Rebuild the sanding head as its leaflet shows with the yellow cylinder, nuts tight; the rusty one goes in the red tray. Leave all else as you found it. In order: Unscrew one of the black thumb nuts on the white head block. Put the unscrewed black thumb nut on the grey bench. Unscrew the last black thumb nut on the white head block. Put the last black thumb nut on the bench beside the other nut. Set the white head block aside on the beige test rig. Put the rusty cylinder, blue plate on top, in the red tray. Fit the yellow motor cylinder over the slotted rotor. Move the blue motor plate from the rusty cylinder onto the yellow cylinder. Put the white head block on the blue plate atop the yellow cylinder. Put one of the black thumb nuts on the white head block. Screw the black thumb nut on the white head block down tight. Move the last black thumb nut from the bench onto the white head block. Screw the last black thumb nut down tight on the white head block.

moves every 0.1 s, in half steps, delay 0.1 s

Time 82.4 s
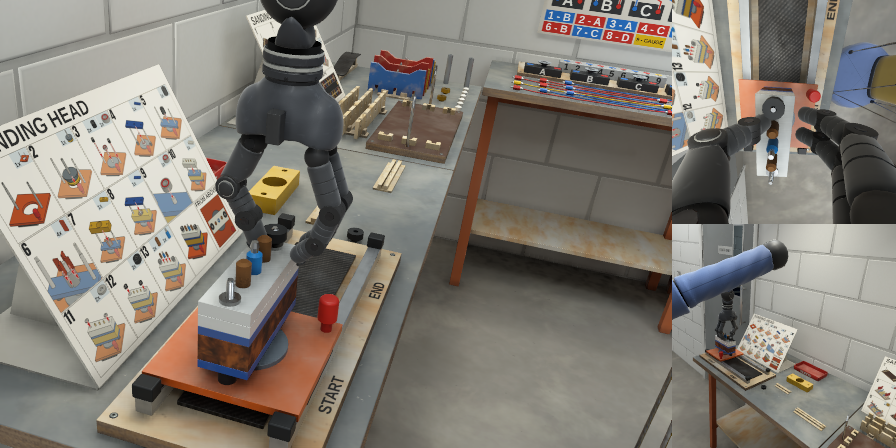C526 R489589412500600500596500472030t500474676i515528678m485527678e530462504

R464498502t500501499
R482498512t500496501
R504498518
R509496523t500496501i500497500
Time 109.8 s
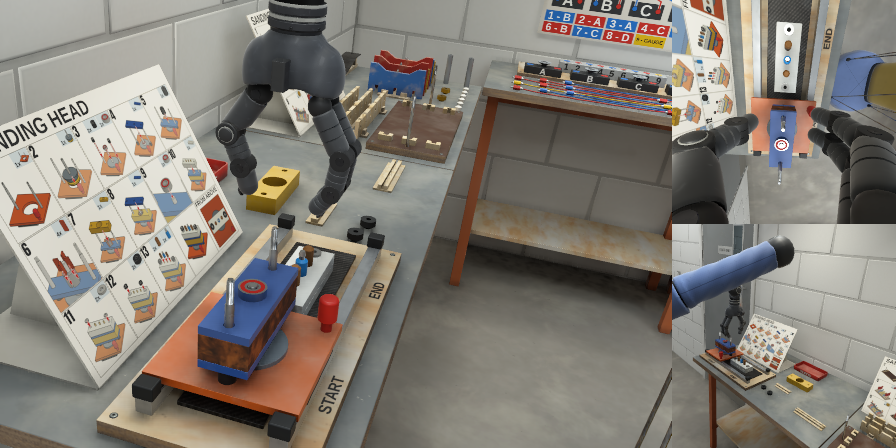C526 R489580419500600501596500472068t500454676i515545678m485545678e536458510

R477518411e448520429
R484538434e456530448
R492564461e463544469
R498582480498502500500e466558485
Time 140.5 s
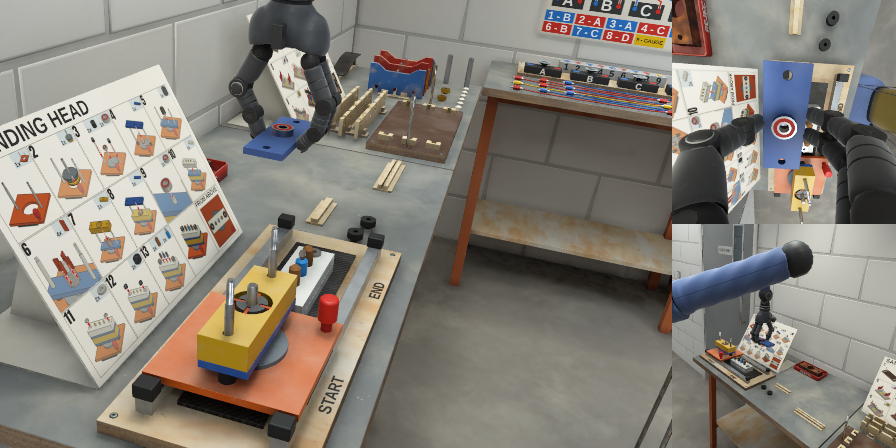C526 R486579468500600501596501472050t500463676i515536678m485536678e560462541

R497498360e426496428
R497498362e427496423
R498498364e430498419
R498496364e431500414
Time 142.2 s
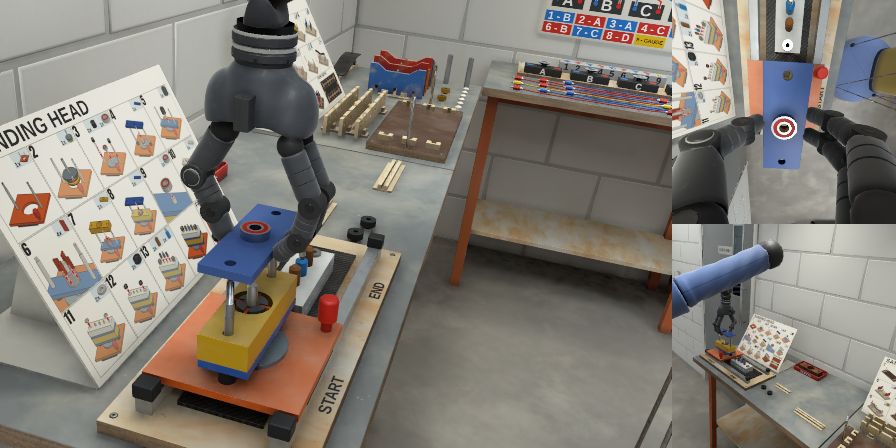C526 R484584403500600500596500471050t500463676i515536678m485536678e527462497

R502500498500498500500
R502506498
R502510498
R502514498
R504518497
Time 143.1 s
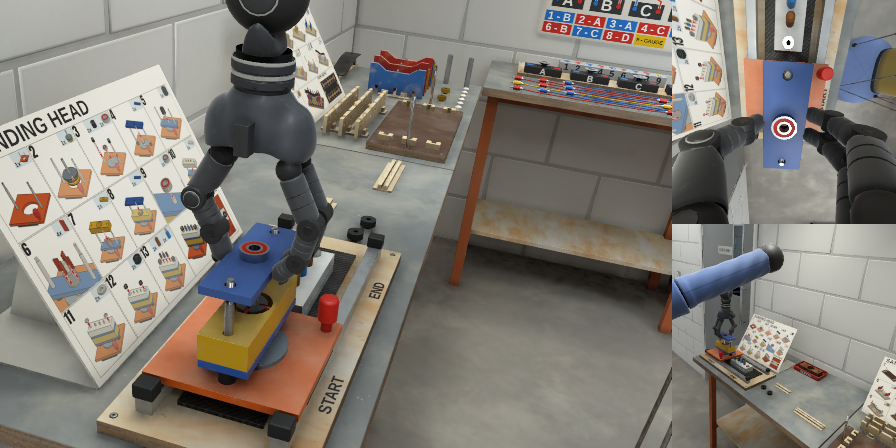C526 R484592404500600500596500472050t500463676i515536678m485536678e523468497

R502538498e489524496
R502528498e491520498
R504518497
R502514498
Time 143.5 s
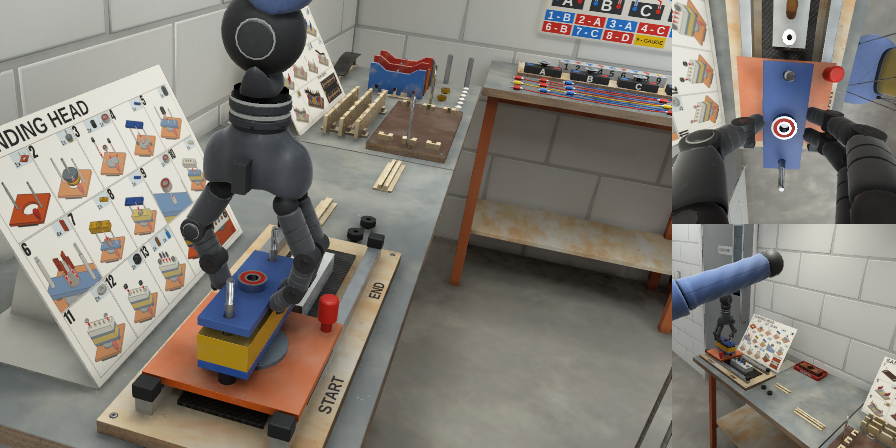C526 R484600404500600500596500472050t500463676i515536678m485536678e522472496

R502510498
R502504498
hold
hold
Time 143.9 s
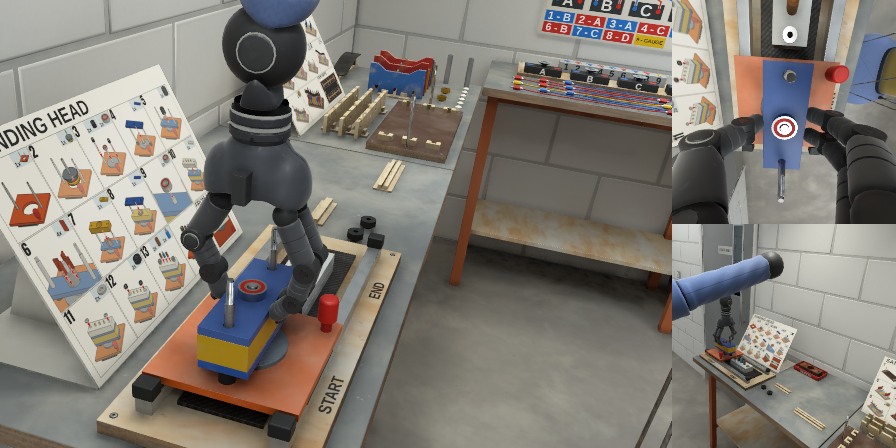C526 R484602404500600500596500472051t500463676i515537678m485537678e521473496

R502502498t500509498i500493499m500493499
Rt500499500i500499500m500499500
Rt500498500i500501500m500501500
Rt500498500i500503500m500503500
Rt500497500i500504500m500504500
Rt500494500i500506500m500506500
hold
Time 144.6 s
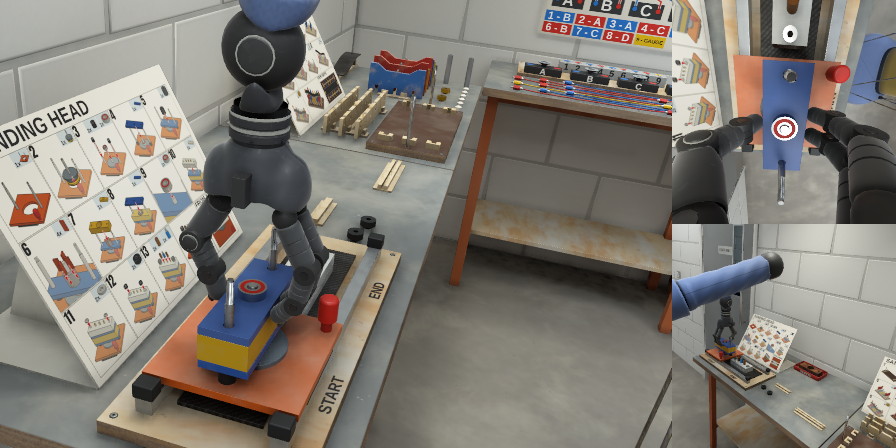C526 R484603403500600500596500472058t500460676i515540678m485540678e521474496

hold
hold
hold
R502490498
R502476498
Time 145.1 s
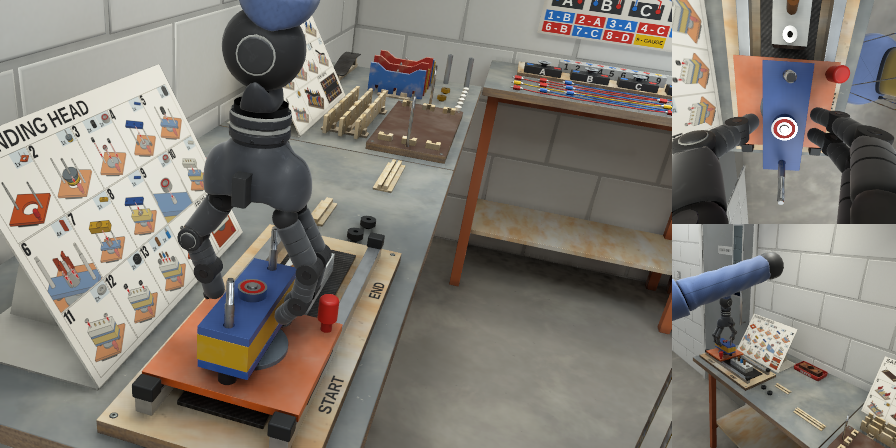C526 R484603404500600500596500472066t500455676i515544678m485544678e521473496

R502450498
R504422497
R504408499e526446505
R503412505e528446506
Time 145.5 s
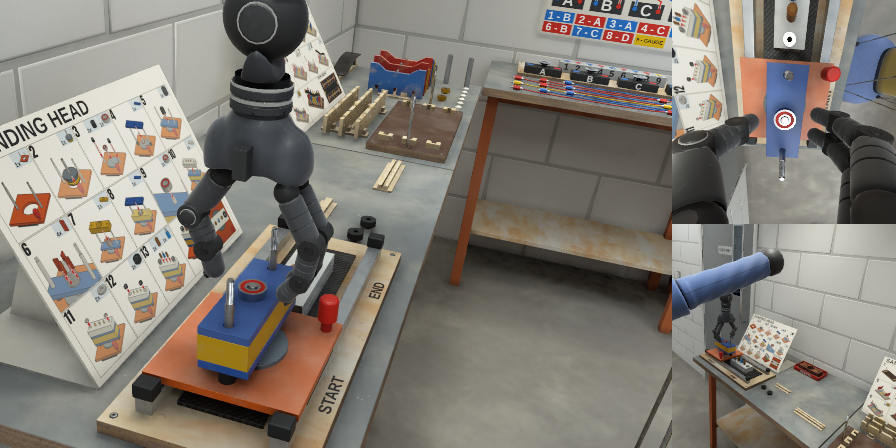C526 R484591404499600500596500472066t500455676i515544678m485544678e525465497

R508434519
R513462540
R521482569
R530494596
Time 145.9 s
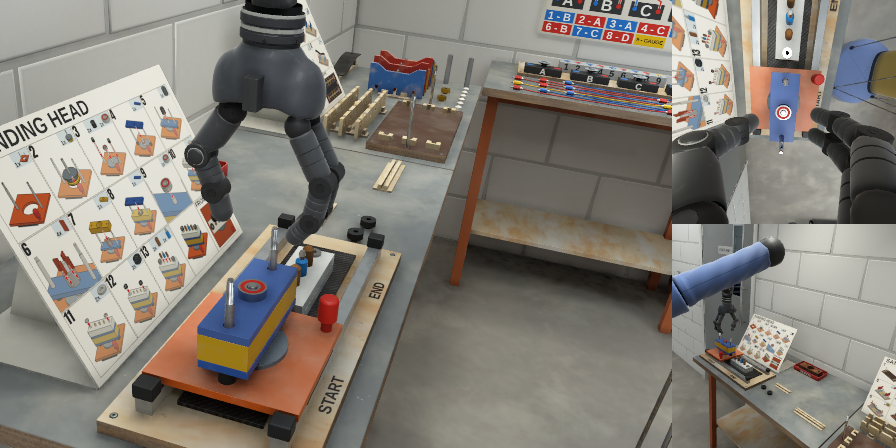C526 R486579410499600500596501472066t500455676i515544678m485544678e532459506

R536502613e559508594
R537516617e563512595
R534536605e553526585
R529560588
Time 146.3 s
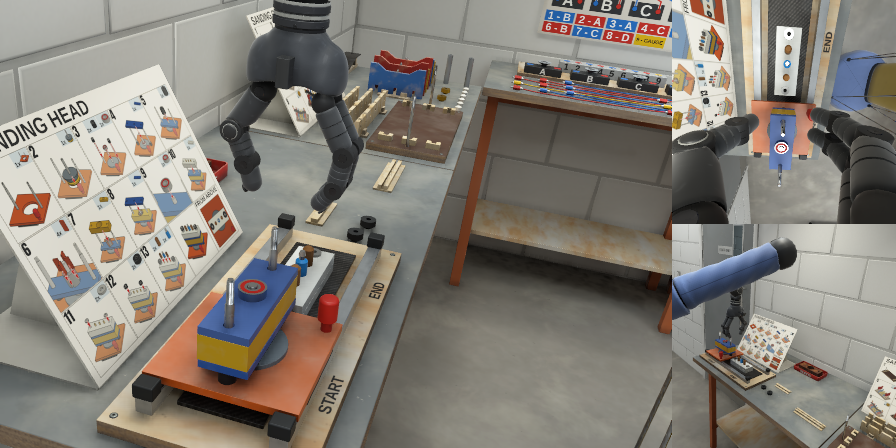C526 R493581434499600499596500472066t500455676i515544678m485544678e545462526

R521580563
R514594540
R508582521e489552515
R506556507e491532506
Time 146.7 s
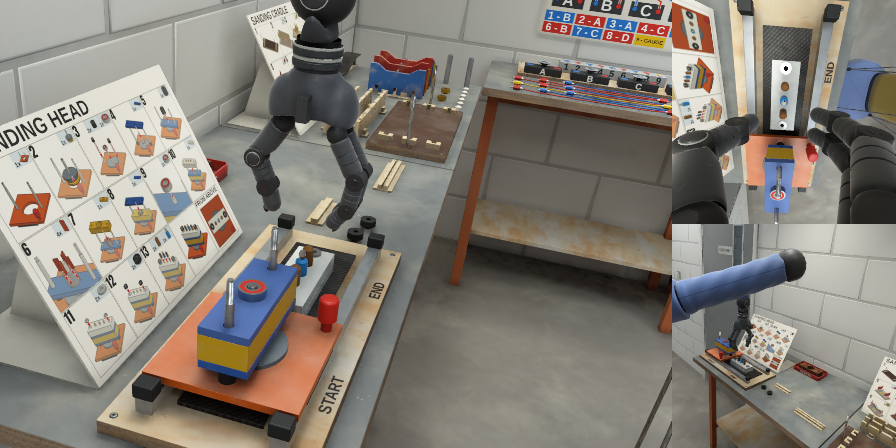C526 R497599446500600499596500472066t500455676i515544678m485544678e546473533

R504528499
R504510497
hold
R502498498
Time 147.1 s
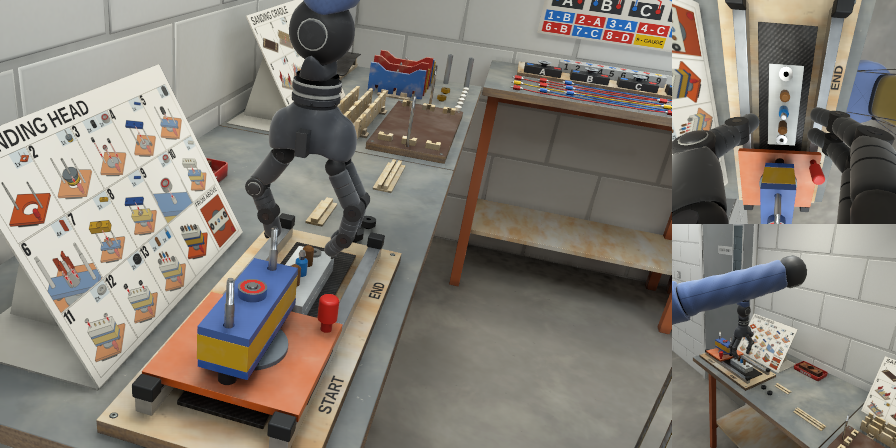C526 R497605447500600500596500472066t500455676i515544678m485544678e545475533

hold
hold
hold
R502512498
R502532498
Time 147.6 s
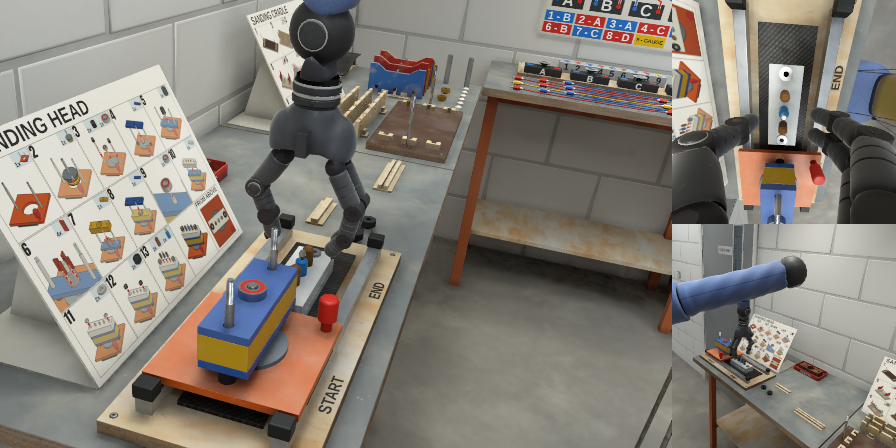C526 R497606447500600500596500472066t500455676i515544678m485544678e545476533

R502560498500502500500
R500574498
R502566500e483542497
R502542500
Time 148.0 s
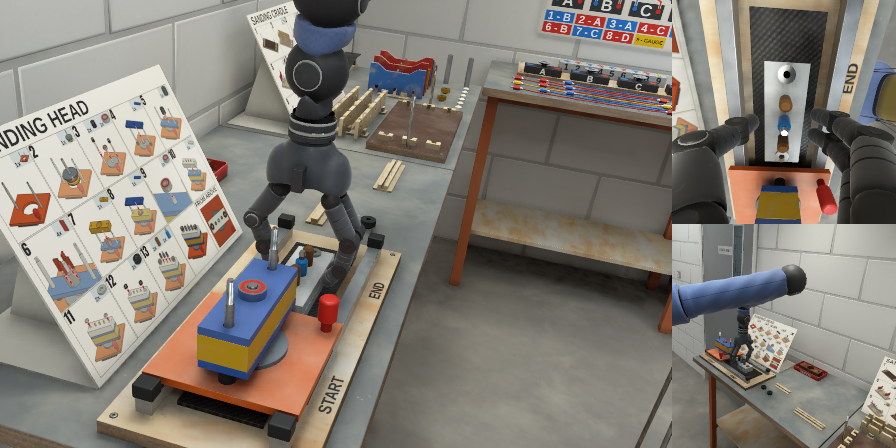C526 R497620447501600500596499471066t500455676i515544678m485544678e541485532

R504518497
hold
R502498498
hold
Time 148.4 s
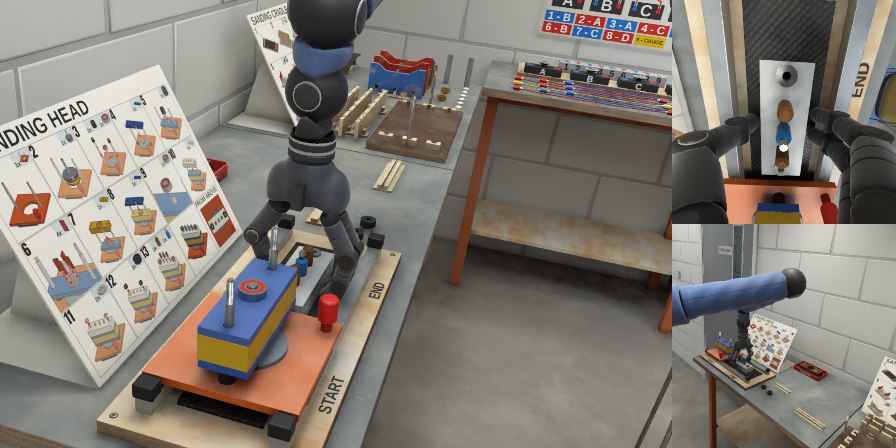C526 R497623447500600500596500471066t500455676i515544678m485544678e540486532

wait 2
Rt500508500i500492500m500492500
Rt500503500i500498500m500498500
Rt500514498i500489499m500489499
Rt500504500i500495500m500496500
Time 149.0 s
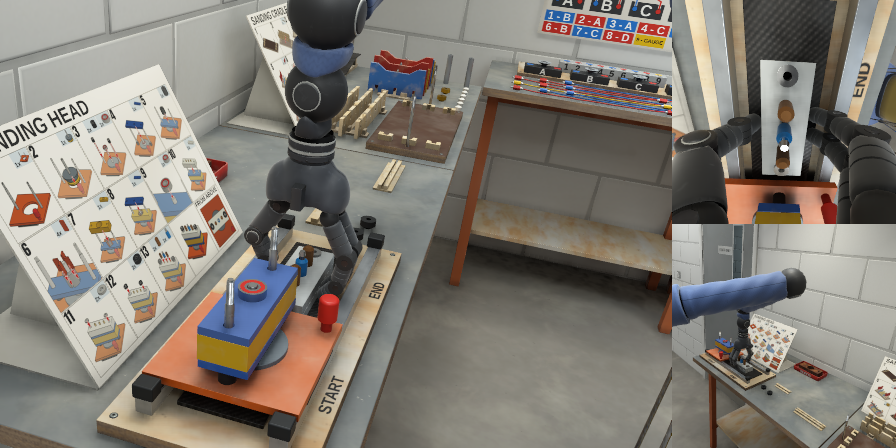C526 R497623447500600500596500471058t500460676i515540678m485540678e540486532

Rt500499501m500496501
Rt500509498i500493499m500493499
Rt500524493i500483496m500483496
Rt500536487i500474493m500474492
Ri500475493
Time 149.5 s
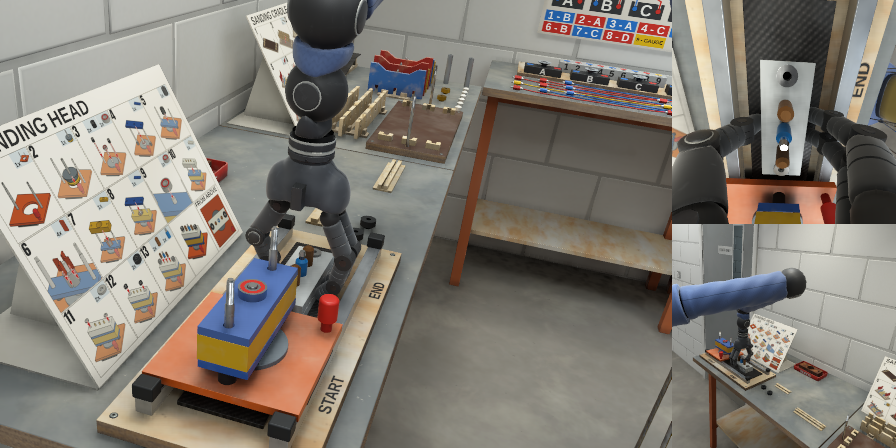C526 R497623447500600500596500471050t500464676i515536678m485536678e540487532

Rt500535487i500473492m500473492
Rt500534487
hold
R502492498
R502480498
R502460498t500533488i500474493
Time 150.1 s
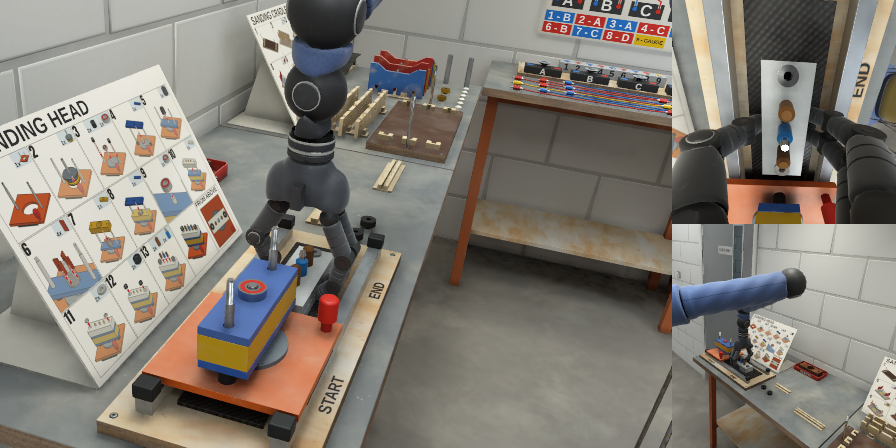C526 R497622447500600500596500471049t500464676i515536678m485536678e540486533

R502434498
R504406497
R501382496e531432504
R501372494e535424499
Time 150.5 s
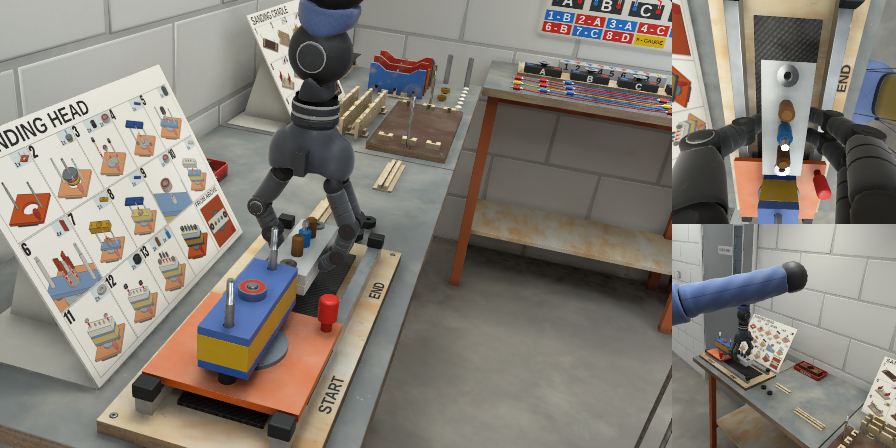C526 R497605447500600500596500471049t500464676i515536678m485536678e545476534

R498374490e531430493
R494388479t500532489m500474493e519442486
R490408463e502452473
R484432442e480464455
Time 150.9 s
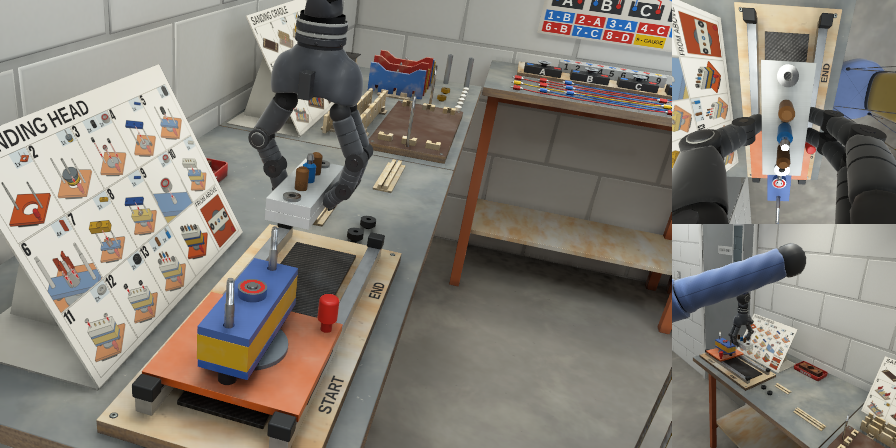C526 R496583443499600500596500471049t500464676i515536678m485536678e550463531

R480454423e463474440
R473470401e447482421
R467484384e436492407
R469492382e435500405
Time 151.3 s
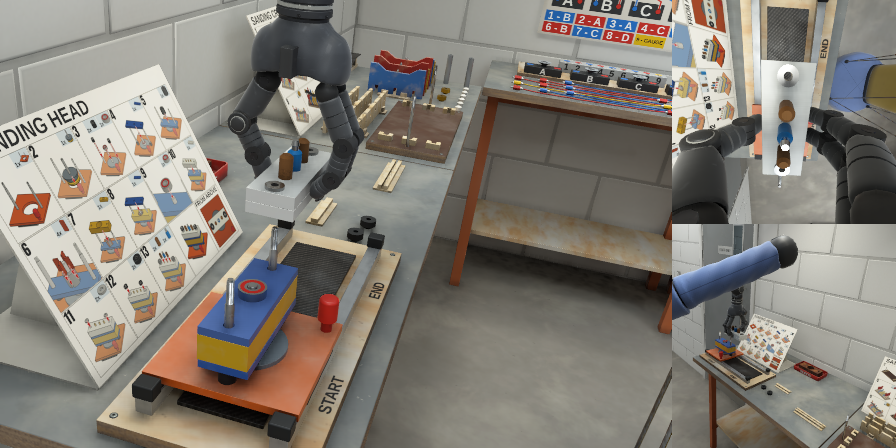C526 R490577424500600500596500471049t500464676i515536678m485536678e539458515

R473494391e445502413
R478498415e457506431
R485502438t500531489i500475493m500475493e469510449
R492508463
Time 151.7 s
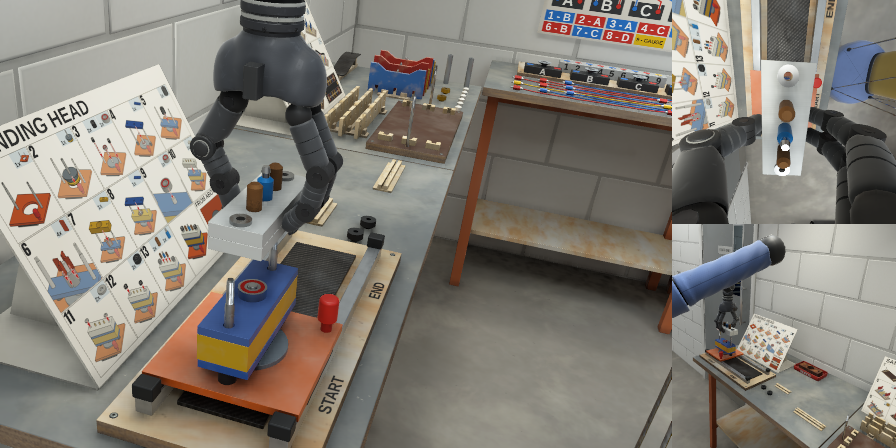C526 R485578406500600500596500471049t500464676i515536678m485536678e529458499

R496512482
R499510494
R502504498
R504498497
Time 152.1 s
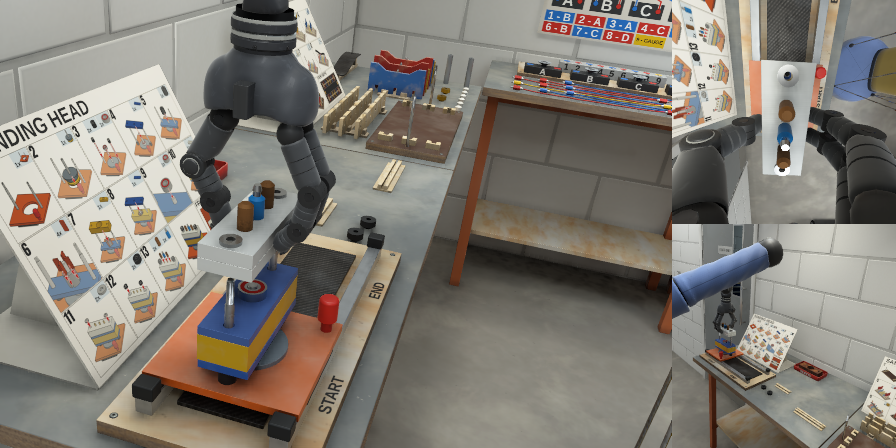C526 R484581404500600500596500471049t500464676i515536678m485536678e527460497

hold
hold
hold
R502498500
R502504500
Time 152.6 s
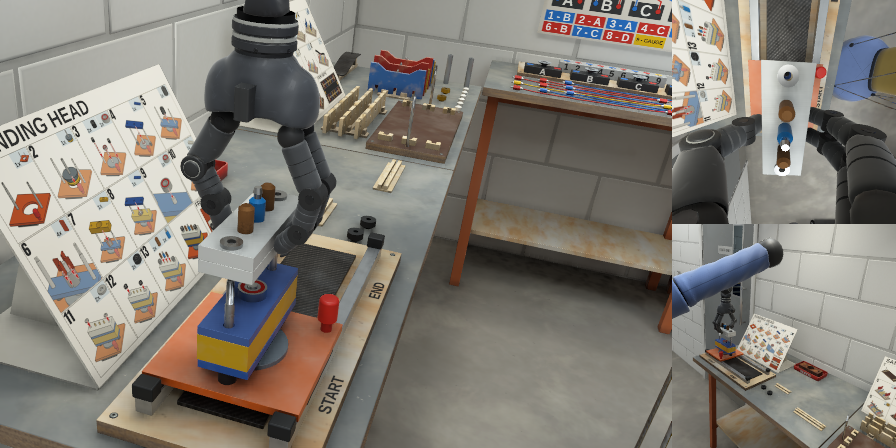C526 R484581403500600500596500471049t500464676i515536678m485536678e527461497

R502508500
R502512498
R501516496
R501520496
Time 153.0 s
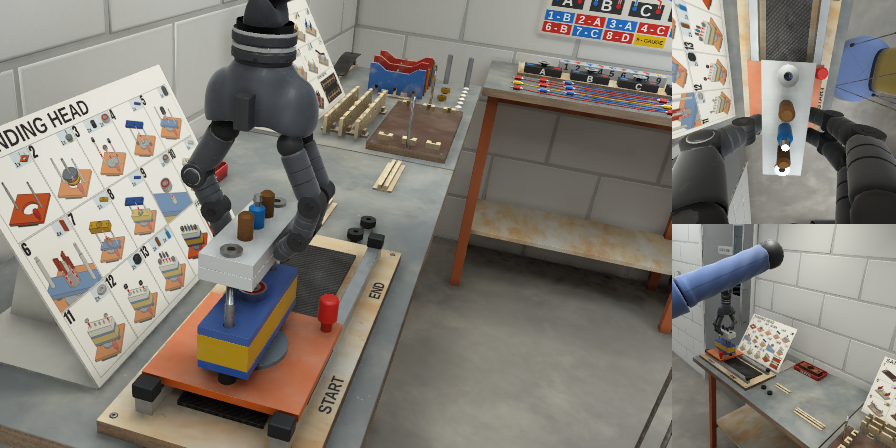C526 R484585404500600500596500471049t500464676i515536678m485536678e526463497

R502520498
R504516497
hold
R502496498
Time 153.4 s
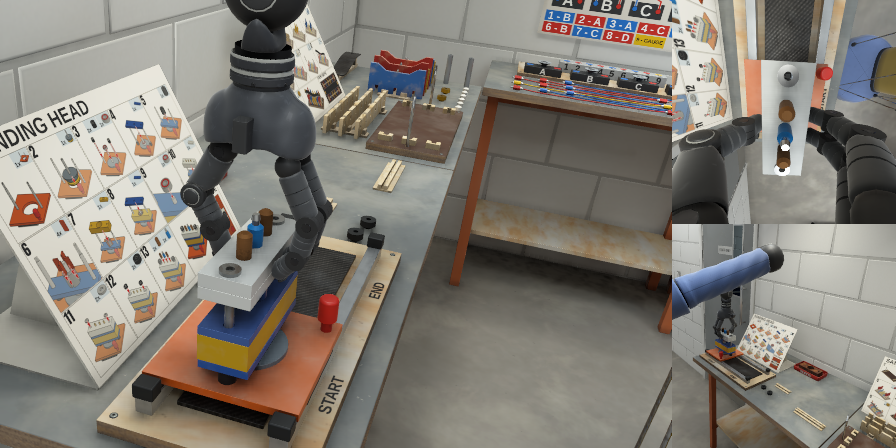C526 R484590404500600500596500471049t500464676i515536678m485536678e525466497

R502494498
hold
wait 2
R502498498502500498500
R502502500
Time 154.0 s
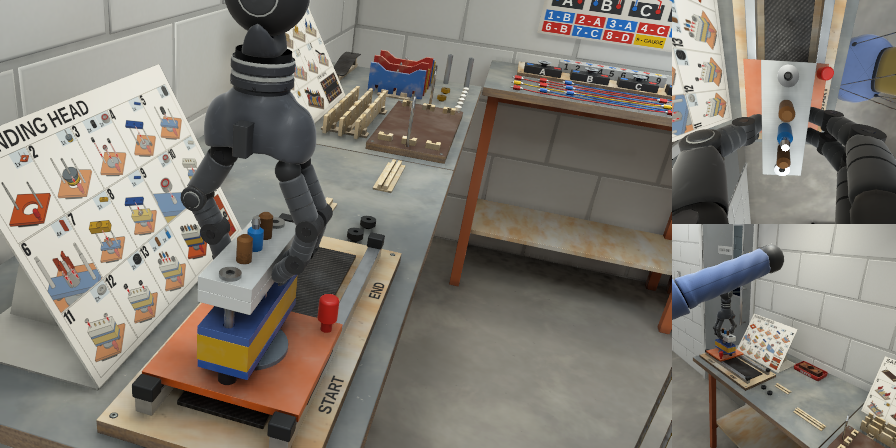C526 R484590404500600500596500471049t500464676i515536678m485536678e524466497

R502506498
R502510498e496508499
R504516497e494512499
R504518497e492518500
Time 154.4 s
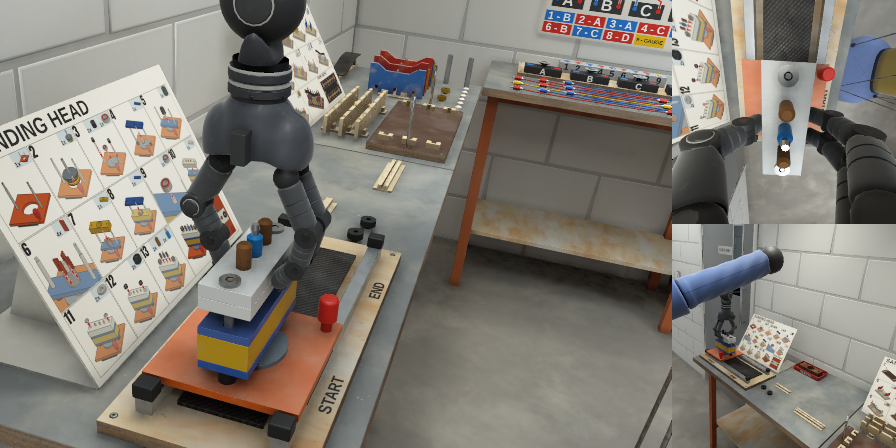C526 R484593404501600500596499471049t500464676i515536678m485536678e523468496

R502516498e494516499
R502512498e496512501
Re498508502
hold
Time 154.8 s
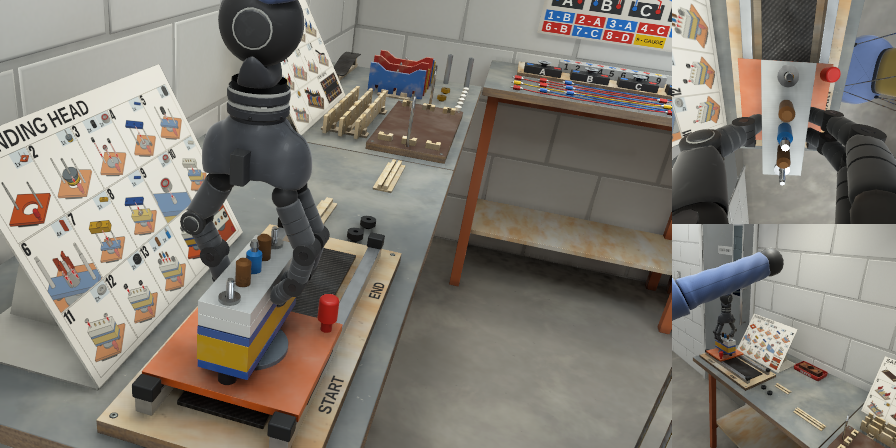C526 R484597404501600500596499471049t500464676i515536678m485536678e522470496

R502496498
hold
R502500498t500524493i500481495m500480495
Rt500508498i500493499m500493499
Rt500499500i500501500m500501500
Rt500498500i500502500m500502500
Rt500497500i500503500m500503500
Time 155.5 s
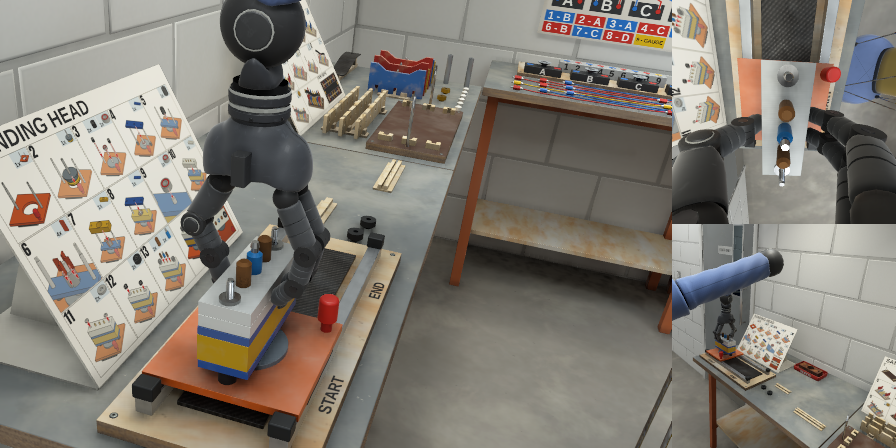C526 R484597404501600500596499471053t500462676i515538678m485538678e522470496

Rt500497500i500503500m500503500
Ri500503500m500503500
Rt500497500i500502500m500502500
R502494498m500501500
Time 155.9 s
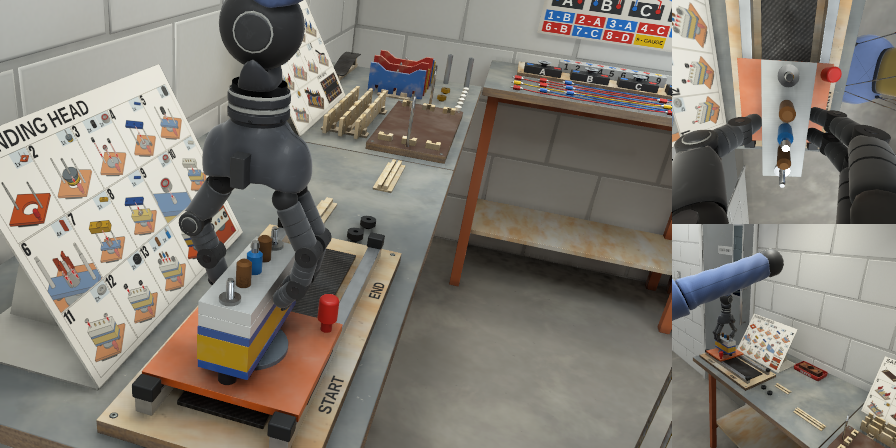C526 R484598404501600500596499471060t500459676i515541678m485541678e522471496

R502482498
R502464498
R502432498t500499501e519460504
R504406499e528444506
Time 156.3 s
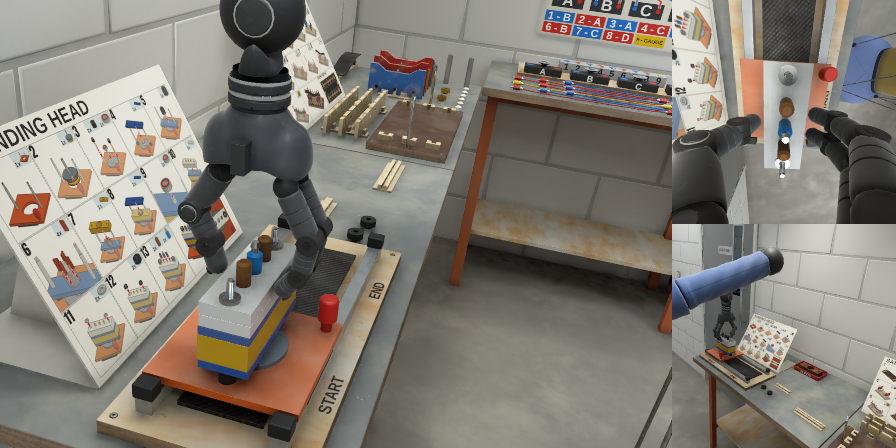C526 R484590404501600500596499471062t500457676i515541678m485541678e525466497

R508408511e534444517
R514426528e535460531
R523452559e543478556
R532476583e549492578
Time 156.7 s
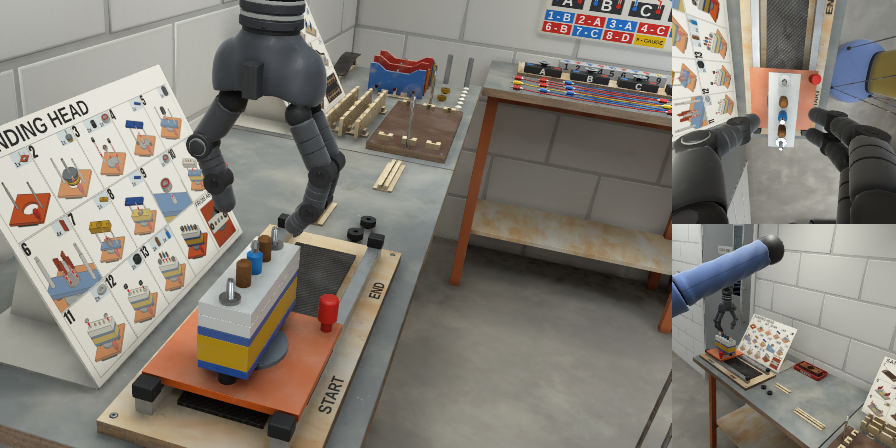C526 R487575410500600500596500471062t500457677i515541678m485541678e533456504

R540492604e559502594
R545498615e566508601
R548500621e576512607
R548500621e581514604
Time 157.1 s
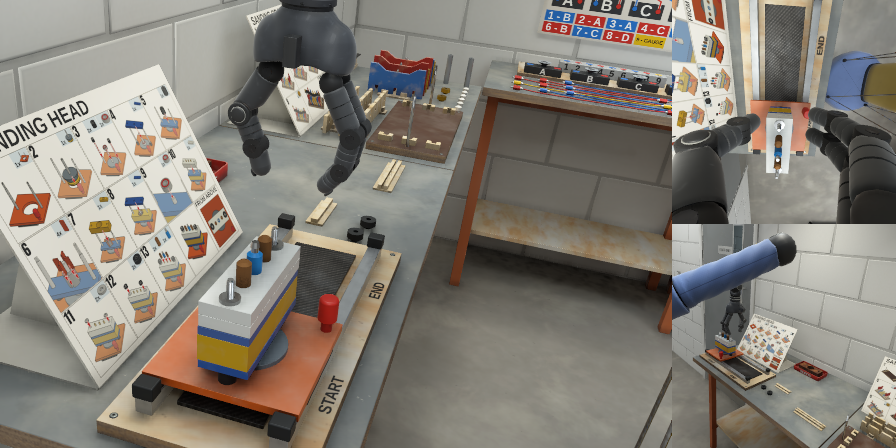C526 R496574434500600500596499471062t500457677i515541678m485541678e547457525

R548500623502498500500e588516600
R548500621e592520595
R548500621502500500500e597524592
R546500623e600526587
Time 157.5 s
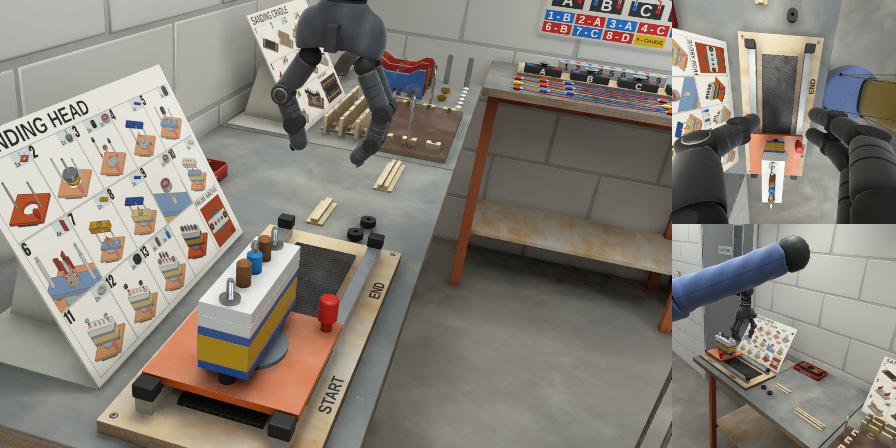C526 R506575461500600499596500472062t500457677i515541678m485541678e567461545

R546500621e603530583
R546500623502500500500e606534578
R546498621e609538571
R546502621e608544565
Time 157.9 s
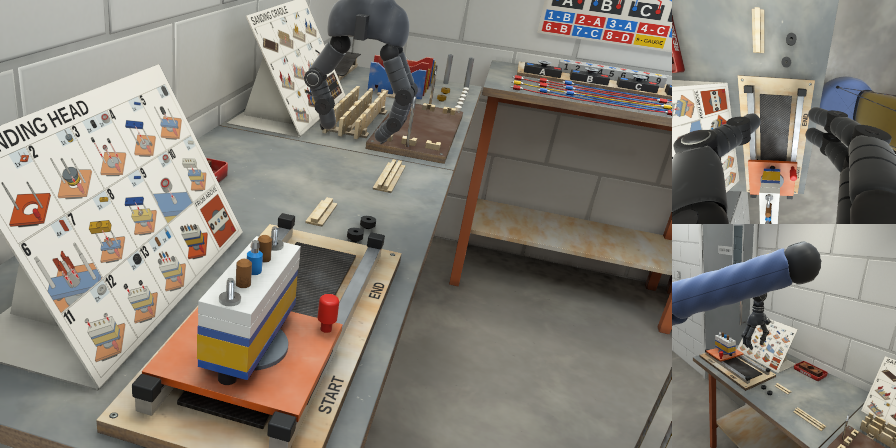C526 R515575487500600499596500472062t500457677i515541678m485541678e590467562

R545514617e602552558
R541530608e588560551
R533558587e566560539
R526584564e541556528
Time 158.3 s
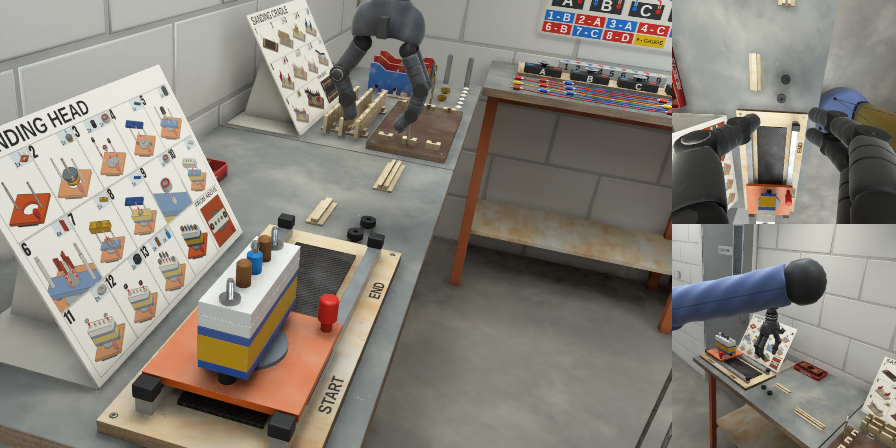C526 R524583510500600499596500472062t500457677i515541678m485541678e609479573

R514606536e512558520
R508620517502500502500e494554511
R503620504
R502608500
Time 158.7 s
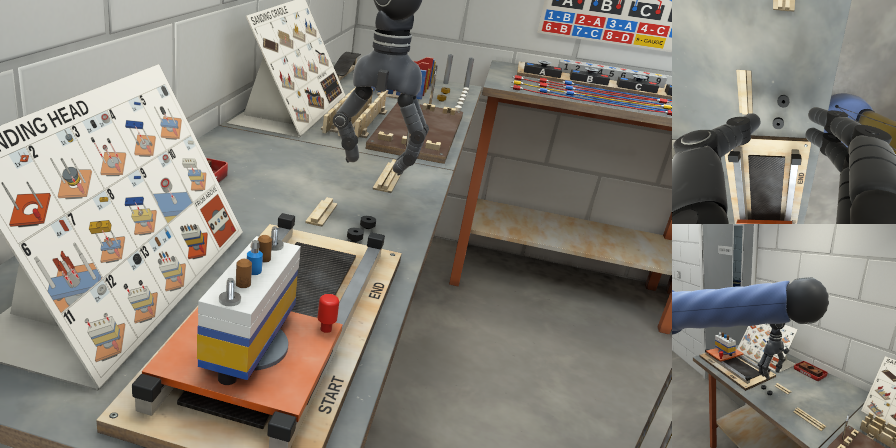C526 R526607515501600500596499472062t500457677i515541678m485541678e609489575

R502580498
R502548498
R499520496
hold
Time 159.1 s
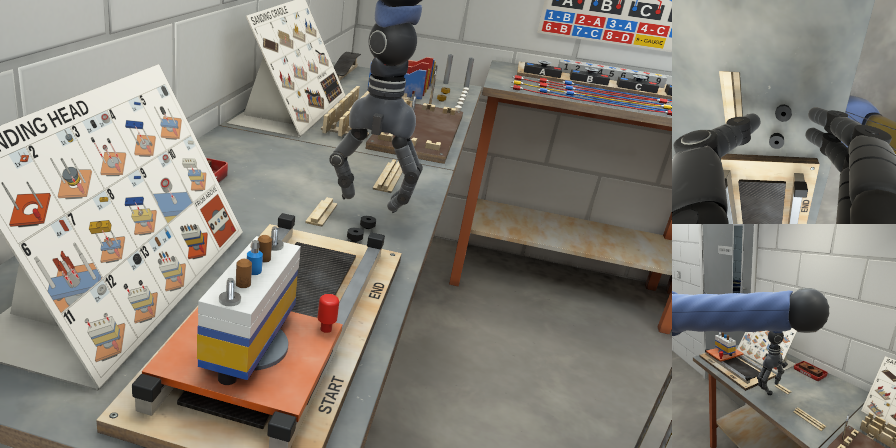C526 R526619515500600500596500472062t500457677i515541678m485541678e606495575

hold
R502498498
hold
hold
hold
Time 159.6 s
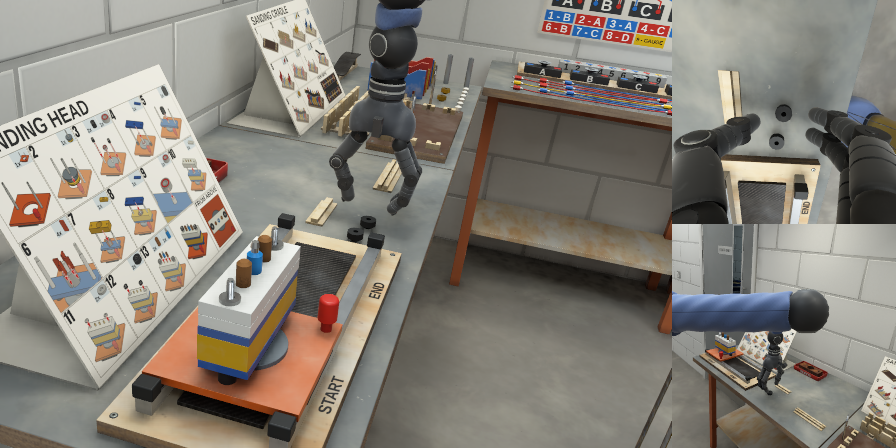C526 R526620515500600500596500472062t500457677i515541678m485541678e606495576

R500506498t500505500i500495500m500495500e495496497
R500516498e491506498
R497530496t500506500i500495500m500495500e495526503
R500540498t500505500i500495500m500495500e497544507
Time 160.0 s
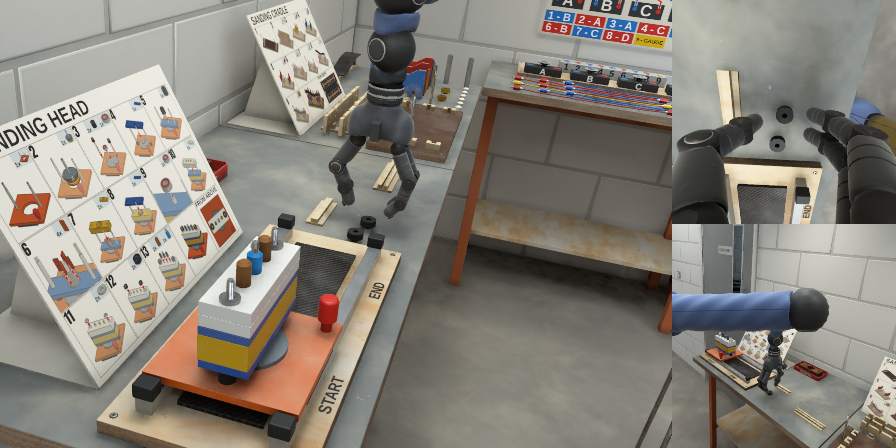C526 R525623515500600500596500472053t500462677i515537678m485537678e604496575

R502536498t500509498i500494499m500494499e497538505
R502522500t500502500i500498500m500498500e498522502
R502510498
hold
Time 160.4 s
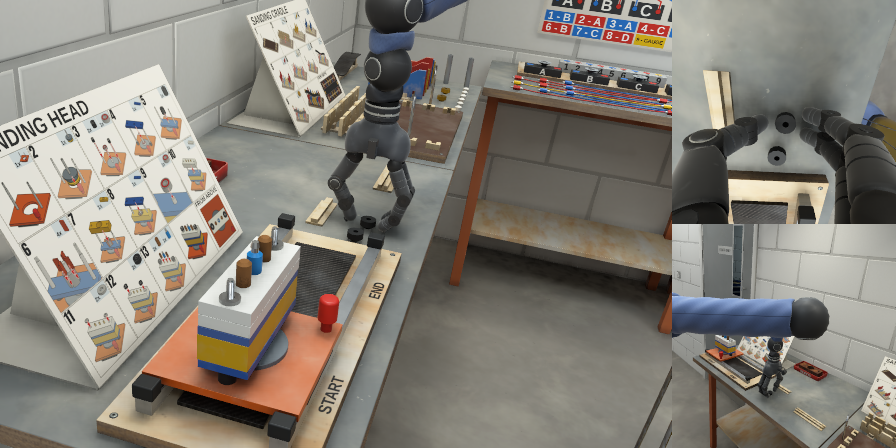C526 R525629515500600500596500472045t500466677i515533678m485533678e603501576

Rt500499500
hold
hold
Rt500509500i500492500m500492500
Rt500512500i500488500m500488500
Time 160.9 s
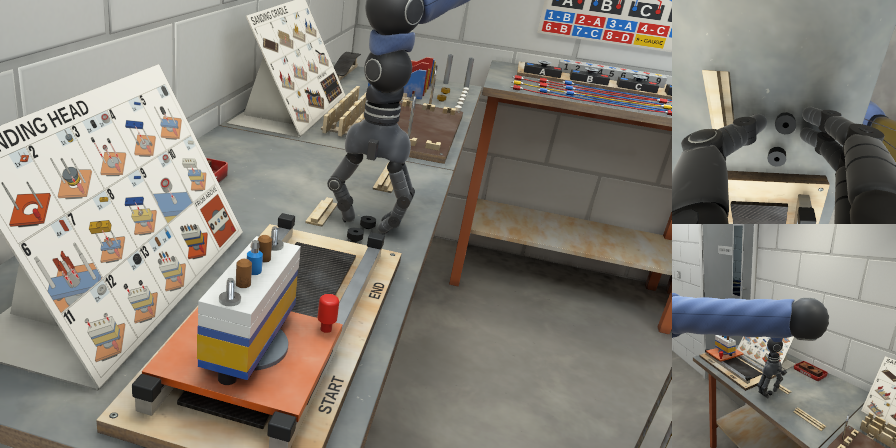C526 R525629515500600500596500472043t500467677i515532678m485532678e603501576

Rt500512500i500488500m500488500
Rt500504500
Rt500506498i500496499m500496499
Rt500512495i500492497m500492497
